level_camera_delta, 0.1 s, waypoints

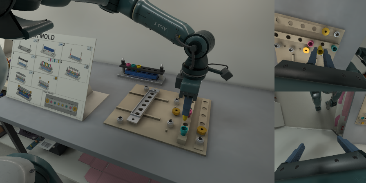R 62 -67 -117, 0 100 0, 8 0 100, 110. L 157 338 421, 0 100 0, -40 0 -91, 21. Base. Camera 425, 0 54 84, 100 0 0

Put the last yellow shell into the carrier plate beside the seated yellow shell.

R500500500 L478486565500500500495 B500500500
